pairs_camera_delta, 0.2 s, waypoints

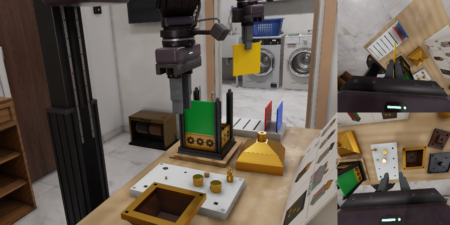R 27 -15 619, 6 95 29, -47 29 -83, 28. L 251 -214 965, 7 95 29, 31 26 -91, 3. Base. Camera 376, -6 -95 -29

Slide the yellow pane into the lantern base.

R: position x=+0 y=+0 z=+0 rotation rx=+0.0 ry=+0.0 rz=+0.0 | L: position x=-23 y=+3 z=-12 rotation rx=+0.6 ry=+8.6 rz=+2.7 grip=-3 | base forward=+0 left=+0 turn_left=+0.0
